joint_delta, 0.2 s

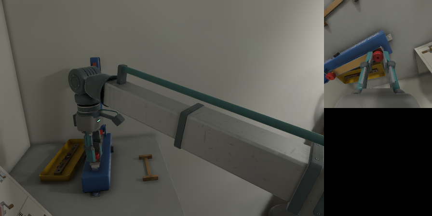R joints 45 101 200 200 0 -101 161, 650 -593 112, 0 -1 -100, 43 90 -1, 26. Torso joints 485. Base. Camera 556 68 458, -17 -94 -30, -98 18 -1

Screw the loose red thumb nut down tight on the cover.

R501500501501504498440510 B500500500
